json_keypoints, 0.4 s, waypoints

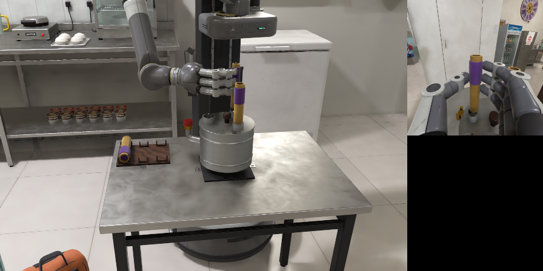R 459 -145 307, 48 88 3, 88 -48 -1, 23, tips 0 -23 175, 30 23 178, 0 23 177, -30 22 177. Camera 1548 -587 663, -86 27 -43, 30 95 0
{"arm": {"points": [401.4, -249.9, 304.2, 440.6, -134.6, 307.6, 478.1, -155.3, 307.2], "thumb": [0.0, -23.2, 174.8], "index": [30.3, 22.6, 177.7], "middle": [0.0, 23.0, 177.4], "ring": [-30.3, 21.5, 177.5]}}

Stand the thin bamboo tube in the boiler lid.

{"arm": {"points": [401.9, -247.9, 300.2, 447.1, -135.9, 303.5, 472.9, -150.1, 303.3], "thumb": [0.0, -3.2, 166.9], "index": [30.3, 10.0, 173.8], "middle": [0.0, 11.3, 173.6], "ring": [-30.3, 10.7, 173.6]}}
